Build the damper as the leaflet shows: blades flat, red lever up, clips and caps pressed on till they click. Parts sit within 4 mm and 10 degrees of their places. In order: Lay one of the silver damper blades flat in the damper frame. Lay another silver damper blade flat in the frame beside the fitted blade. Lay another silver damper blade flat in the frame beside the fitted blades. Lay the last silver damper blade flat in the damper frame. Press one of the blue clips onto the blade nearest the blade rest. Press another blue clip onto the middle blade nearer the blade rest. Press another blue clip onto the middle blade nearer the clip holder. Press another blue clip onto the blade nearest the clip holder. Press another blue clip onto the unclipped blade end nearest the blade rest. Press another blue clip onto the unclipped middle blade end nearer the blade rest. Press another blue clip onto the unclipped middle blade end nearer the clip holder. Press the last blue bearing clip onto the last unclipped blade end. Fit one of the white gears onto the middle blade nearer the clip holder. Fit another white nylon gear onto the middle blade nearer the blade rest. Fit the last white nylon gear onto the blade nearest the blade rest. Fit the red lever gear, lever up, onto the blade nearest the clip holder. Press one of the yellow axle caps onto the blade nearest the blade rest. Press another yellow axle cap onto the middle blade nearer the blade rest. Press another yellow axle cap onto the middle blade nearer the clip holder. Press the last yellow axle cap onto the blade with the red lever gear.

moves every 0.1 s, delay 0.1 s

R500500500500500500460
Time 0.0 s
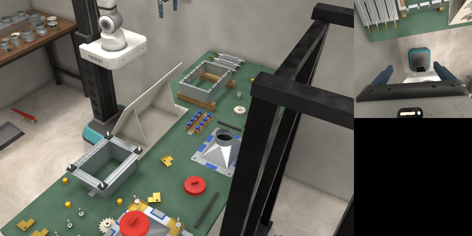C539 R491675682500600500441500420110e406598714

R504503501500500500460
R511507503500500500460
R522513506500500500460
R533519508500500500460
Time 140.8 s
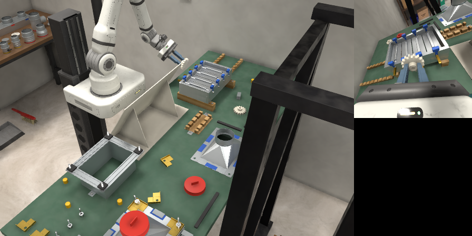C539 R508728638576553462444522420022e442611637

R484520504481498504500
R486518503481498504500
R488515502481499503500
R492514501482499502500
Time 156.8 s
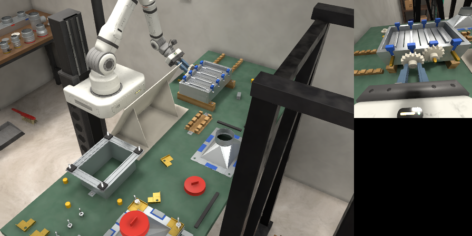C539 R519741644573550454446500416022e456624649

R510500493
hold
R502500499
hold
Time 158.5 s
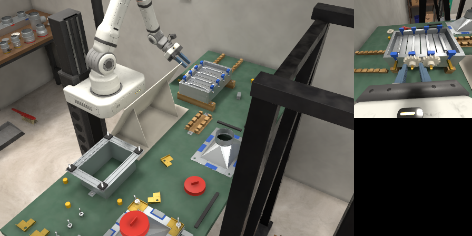C539 R518729641576556468459503409030e447611634

R517467468506485503500
R517466464504487501500
R518467462502490500500
R518467460500492499500
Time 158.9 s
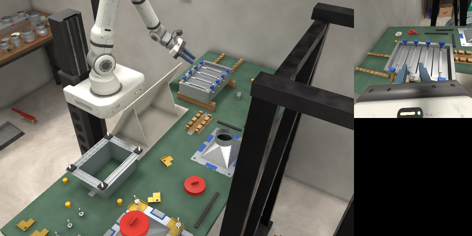C539 R526715627579560487477509403030e435602611

R517469457498493499500
R515471455496493499500
R513473454493494499500
R510475452491496500500
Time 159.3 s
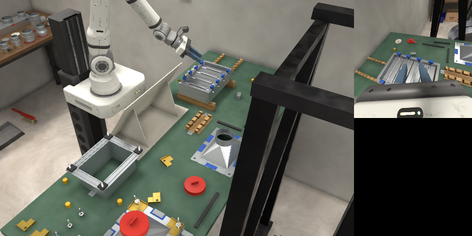C539 R533702608581559492488503401030e424599602

R507477449490497500500
R504480447488497501500
R501482446487497502500
R497484445486498503500
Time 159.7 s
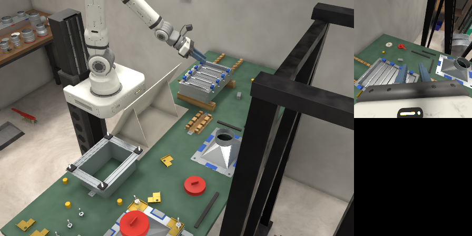C539 R536693585580558487493487401030e418598599

R494486444486499503500
R491489444485500503500
R489490444485500504500
R486491444485500505500
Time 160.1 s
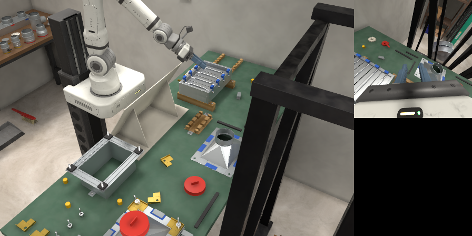C539 R533688562578558475496465406030e416598598

R483492444485500505500
R481493444484500505500
R478494445485500506500
R475495446485501507500
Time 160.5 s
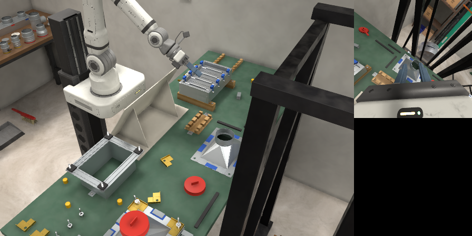C539 R525685538573557463500445416030e415598597

R473495447485500507500
R471496449485500507500
R469498450486499507500
R467499452487499507500
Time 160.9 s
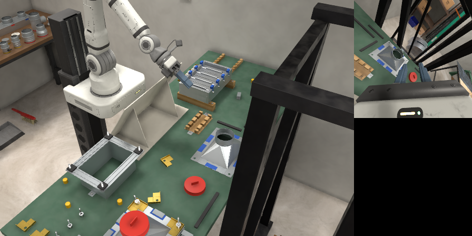C539 R515684519568555452506430429030e416598596

R465501455487498507500
R463504458488497507500
R461507460489497507500
R460509461490496507500
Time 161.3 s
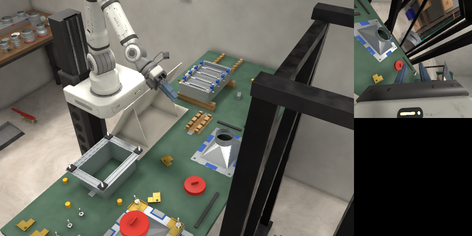C539 R500685499565552445516420443030e417599592

R460511463491495508500
R460512464492494508500
R460514465493492508500
R460515466494491508500
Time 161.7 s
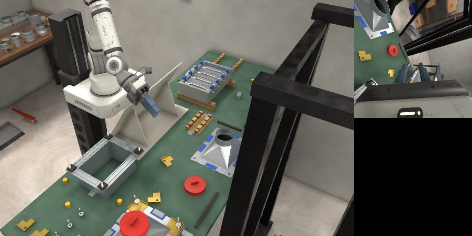C539 R481691481565552444532415458030e418600581

R460516466495490508500
R460517467496489508500
R462516467497489507500
R466514467498490506500
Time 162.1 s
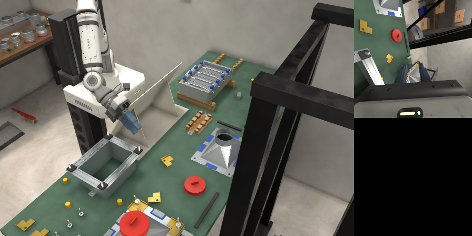C539 R466697468567556451546417468030e417603569

R474508471499493505500
R485502478
R494499487500499501500
R498499495
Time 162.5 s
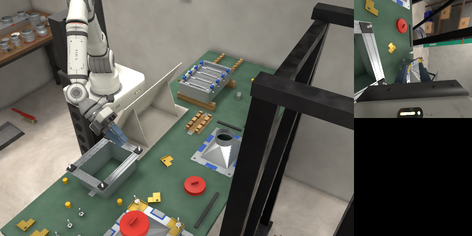C539 R457700457568559456553419474030e413608556

hold
hold
R501499500
B500500503
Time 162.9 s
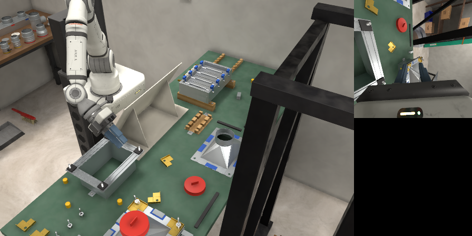C539 R456700456568559456553419474030e413608555

B500500510
B500500523
R501500501 B500500539
B500500553
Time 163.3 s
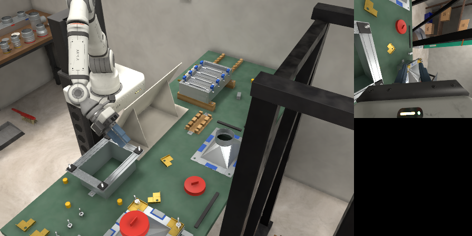C539 R462699458569559459554419476030e415608556

B500500567
R501500500 B500501580
B500501590
R501500501 B499501600
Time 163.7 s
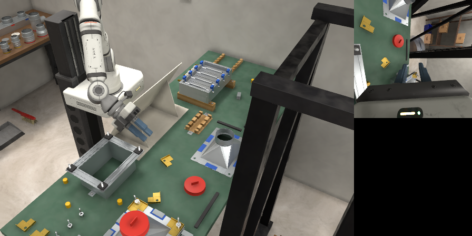C539 R484700469575559469557419484030e423608559

R500500501 B500502608
B501503612
R502500501 B500503616
B499503616
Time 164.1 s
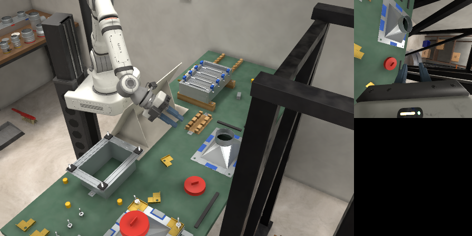C539 R513700491580559487559420497030e433608564

B501506610
B502508598
B499505589
B500508579
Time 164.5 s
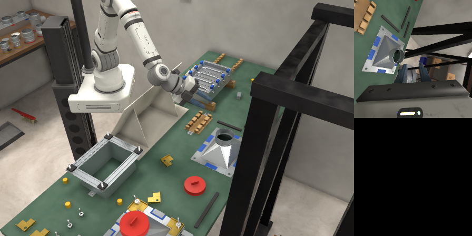C539 R537700519581559506558419511030e442608573

R501500501 B501511563
R502501502 B500509554
R497500495 B501510543
R500500499 B502512527
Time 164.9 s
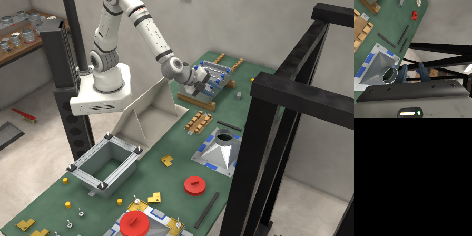C539 R545700534579559515557419517030e445608577

R501500501 B502511519
B503511520
B505512528
B507512539
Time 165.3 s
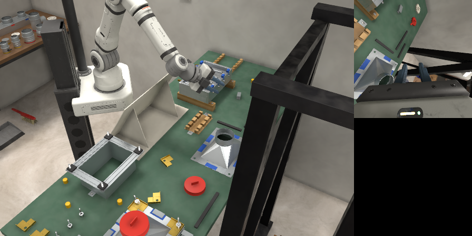C539 R551699544578559520555419521030e449608580

R501500501 B509512548
R500500500 B511512558
B513513566
B513512574
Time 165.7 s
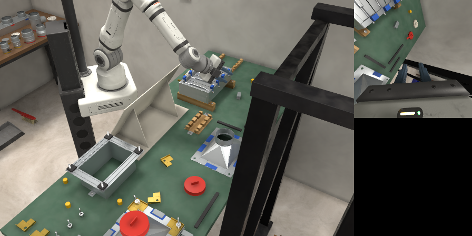C539 R562700565575559529552419528030e454608586

R500500500 B515513578
R500500501 B516515581
B515514584
B514514586
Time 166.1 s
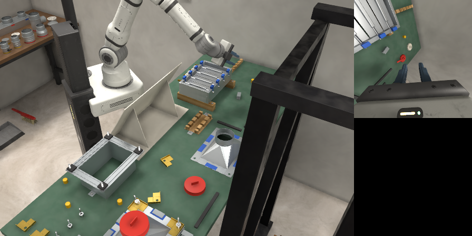C539 R575700610565559548543420541030e466608604

B516518583
R500500505 B514518581
B509515576
B510520565
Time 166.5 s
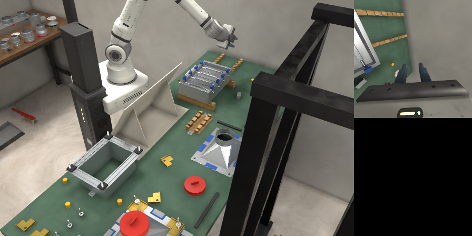C539 R577700654551559563532419550030e473608622

B510524550
R500500504 B506521544
B504523537
B502526525
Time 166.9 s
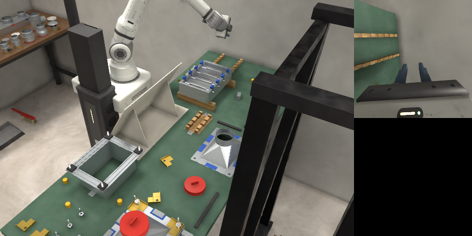C539 R574700678543559569525419553030e475608632

B500526522
R500500497
hold
hold
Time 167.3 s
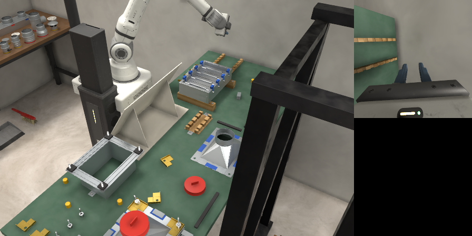C539 R573700683540559570523419554030e476608635

hold
hold
hold
hold
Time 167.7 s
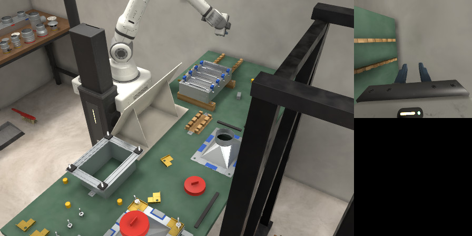C539 R572700684540559570523419555030e475608635

hold
hold
R504502497500500500510 B500500500
R510506494499499500500
